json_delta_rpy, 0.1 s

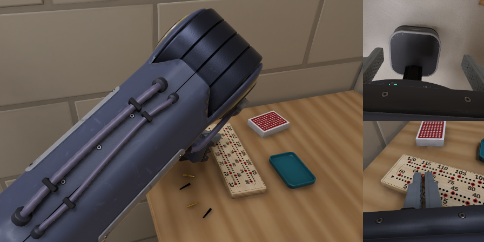R 414 -673 49, 26 -89 -38, -96 -28 0, 4. L 444 -49 292, 0 0 -100, 0 -100 0, 110. Camera -82 -354 532, 72 -34 -60, -41 -91 2

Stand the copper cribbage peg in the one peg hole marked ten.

{"right": {"position": {"x": 0.1, "y": -0.2, "z": -0.9}, "grip": 0.00}}
